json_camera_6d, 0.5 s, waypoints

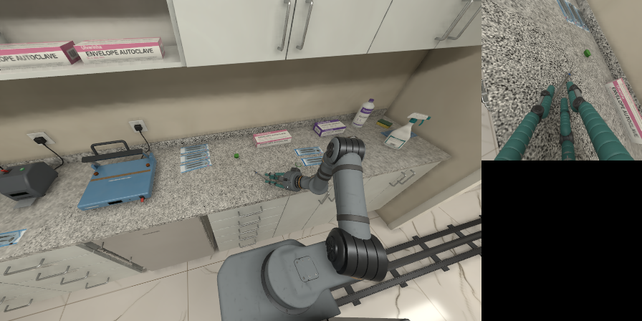R 165 104 950, -60 -1 80, -41 -85 -32, 31. Camera 793, 0 -69 -72
{"arm": {"position": [0.165, 0.104, 0.950], "rotation": [-0.685, 0.520, -0.510, -0.413, -0.854, -0.317], "gripper": 0.031}}

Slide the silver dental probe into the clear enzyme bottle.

{"arm": {"position": [0.164, 0.107, 0.961], "rotation": [-0.698, 0.516, -0.497, -0.406, -0.856, -0.319], "gripper": 0.032}}
